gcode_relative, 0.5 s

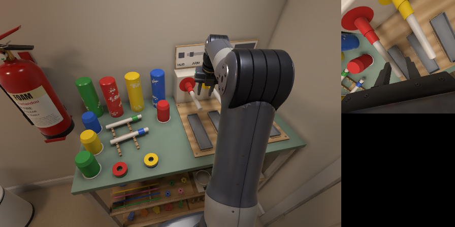R 576 -138 189, 14 0 -99, -30 -95 -4, 38. Base. Head -12 44. Camera 22 136 637, 70 -15 -70, -21 -98 0

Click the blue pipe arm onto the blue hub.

G91 G1 X-14.8 Y122.8 Z-14.8 A1.7 B3.2 C-19.7 S37.8
